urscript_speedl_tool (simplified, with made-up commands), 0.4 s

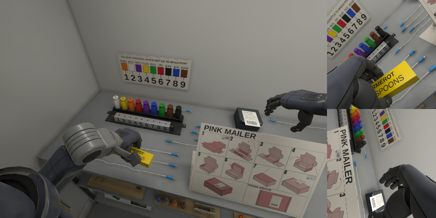R 376 345 317, 17 96 22, -56 -9 82, 65, tips 15 6 124, 20 87 125, 4 86 125, -13 87 122, -28 89 109. L -109 474 275, 0 100 0, -40 0 -92, 34, tips 15 -20 124, 20 -69 126, 4 -69 125, -13 -69 121, -28 -83 110. Base. Head 16 43. Camera 1526, 0 68 73, 100 0 0

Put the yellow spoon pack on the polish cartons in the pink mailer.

right: speedl(in_tool([0.003, 0.004, -0.002, 0.00, 0.00, 0.00]), a=5)
right: rq_move(80)
right: set_thumb([0.000, 0.000, 0.000])
right: set_index([0.000, 0.000, 0.000])
right: set_middle([0.000, 0.000, 0.000])
right: set_ring([0.000, 0.000, 0.000])
right: set_little([0.000, 0.000, 0.000])
left: speedl(in_tool([-0.007, 0.001, 0.000, 0.00, 0.00, 0.00]), a=5)
left: rq_move(202)
left: set_thumb([0.000, 0.000, 0.000])
left: set_index([0.000, 0.000, 0.000])
left: set_middle([0.000, 0.000, 0.000])
left: set_ring([0.000, 0.000, 0.000])
left: set_little([0.000, 0.000, 0.000])
set_base([-0.003, -0.049, 0.005])
set_head([0.00, 0.00])
